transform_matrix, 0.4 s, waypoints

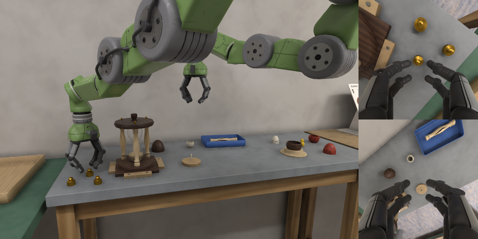R 592 -174 227, 0 1 -100, -82 -58 0, 32, tips 19 -24 146, 18 24 146, -18 24 146, -18 -23 146. L 654 249 30, -1 0 -100, -9 100 0, 31, tips 19 24 146, 18 -22 145, -18 -22 146, -18 22 145. Base. Camera -131 440 334, 79 -58 -20, -60 -80 -1
right matrix: 0.578 -0.816 0.000 0.592 -0.816 -0.578 0.007 -0.174 -0.006 -0.005 -1.000 0.227; gripper: 0.032; thumb: 0.019 -0.024 0.146; index: 0.018 0.024 0.146; middle: -0.018 0.024 0.146; ring: -0.018 -0.023 0.146
left matrix: -0.996 -0.087 -0.005 0.654 -0.087 0.996 0.002 0.249 0.005 0.002 -1.000 0.030; gripper: 0.031; thumb: 0.019 0.024 0.146; index: 0.018 -0.022 0.145; middle: -0.018 -0.022 0.146; ring: -0.018 0.022 0.145
base: 0.000 0.000 0.000

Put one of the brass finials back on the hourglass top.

right matrix: 0.578 -0.816 0.000 0.592 -0.816 -0.578 0.008 -0.174 -0.006 -0.004 -1.000 0.227; thumb: 0.019 -0.025 0.146; middle: -0.018 0.023 0.146
left matrix: -0.996 -0.087 -0.001 0.654 -0.087 0.996 0.002 0.249 0.001 0.002 -1.000 0.014; gripper: 0.014; thumb: 0.018 0.013 0.147; index: 0.018 -0.013 0.147; middle: -0.018 -0.018 0.147; ring: -0.018 0.013 0.147
